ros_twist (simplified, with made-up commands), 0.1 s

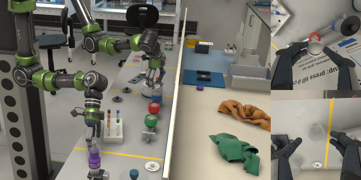R 388 -375 916, 0 0 -100, -7 100 0, 73, tips 0 -46 146, 12 45 147, -12 44 147. L 587 -9 1026, 0 1 -100, 54 84 1, 39, tips 0 28 145, 12 -28 147, -12 -29 146. Base. Camera 707 -1334 1622, -14 89 -43, 98 18 3

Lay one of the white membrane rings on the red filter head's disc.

right_twist: {linear: {x: 0.000, y: 0.000, z: 0.000}, angular: {x: 0.00, y: 0.00, z: 0.00}}
right_gripper: {position: 0.074}
right_thumb: {thumb_x: 0.000, thumb_y: 0.000, thumb_z: 0.000}
right_index: {index_x: 0.000, index_y: 0.000, index_z: 0.000}
right_middle: {middle_x: 0.000, middle_y: 0.000, middle_z: 0.000}
left_twist: {linear: {x: 0.005, y: -0.009, z: -0.063}, angular: {x: 0.00, y: 0.00, z: 0.00}}
left_gripper: {position: 0.024}
left_thumb: {thumb_x: 0.000, thumb_y: 0.000, thumb_z: 0.000}
left_index: {index_x: 0.000, index_y: 0.000, index_z: 0.000}
left_middle: {middle_x: 0.000, middle_y: 0.000, middle_z: 0.000}
cmd_vel: {linear: {x: 0.000, y: 0.000}, angular: {z: 0.00}}
